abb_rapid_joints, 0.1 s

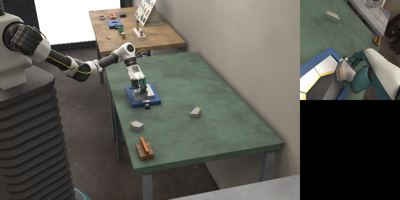R joints 42 -7 50 -40 -105 108, 542 -273 78, 0 0 -100, -32 -95 0, 37, tips 16 19 124, 24 74 125, 7 69 125, -10 43 56, -22 42 51. Torso joints 440. Base. Camera -604 -1465 918, 63 61 -48, 69 -73 -3
MoveAbsJ [42.3,-6.8,49.6,-40.3,-105.1,107.7], vmax, fine, tool0;
g_MoveTo 37.1;
Set_thumb [15.9,19.0,124.4];
Set_index [23.8,73.5,125.2];
Set_middle [6.7,68.8,125.3];
Set_ring [-10.1,43.0,56.0];
Set_little [-21.8,41.5,51.1];
Set_torso [439.7];
Set_base [0.0,0.0,0.0];

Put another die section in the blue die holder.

MoveAbsJ [42.0,-6.9,50.2,-40.4,-105.1,107.1], vmax, fine, tool0;
g_MoveTo 22.2;
Set_thumb [18.0,43.0,118.3];
Set_index [22.6,61.5,122.4];
Set_middle [6.1,57.8,121.3];
Set_ring [-10.2,43.3,55.8];
Set_little [-21.4,41.5,51.2];
Set_base [0.0,0.1,0.0];
